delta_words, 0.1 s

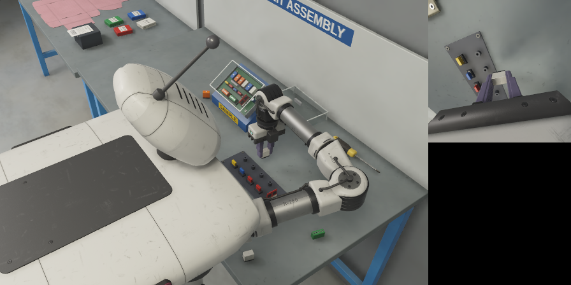R 154 973 1008, 1 100 0, 89 0 45, 27. Base. Camera 1044, -1 68 74, 100 1 0

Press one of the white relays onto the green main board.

R left 53 up 12 away 33 ccw 1 close 27 B500500500
